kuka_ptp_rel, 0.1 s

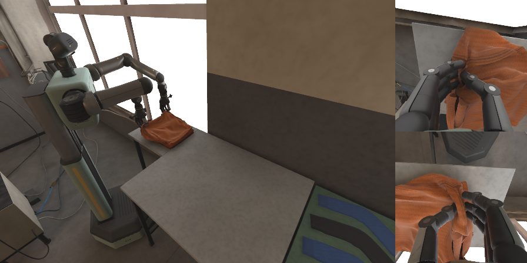R joints 93 -12 -111 95 -69 1 73, 370 122 109, 0 -1 -100, -55 83 -1, 6, tips 0 -12 143, 23 10 146, 0 11 146, -23 12 146. L joints 99 32 -124 83 -61 10 -99, 594 246 109, 1 0 -100, 49 -87 1, 0, tips 0 7 143, 23 -4 145, 0 -11 147, -23 -7 145. Torso joints 801. Base. Camera 294 -1173 924, 31 75 -59, 91 -41 -4

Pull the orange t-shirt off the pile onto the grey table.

R: PTP_REL {A1 1.17, A2 0.57, A3 0.74, A4 1.78, A5 -0.32, A6 0.51, A7 1.51}
R: GRIP(3.6)
L: PTP_REL {A1 0.96, A2 0.16, A3 0.30, A4 0.49, A5 -0.85, A6 0.48, A7 0.16}
L: GRIP(0.0)
L: SET_ring({ring_x 0.0, ring_y 1.2, ring_z 0.2})
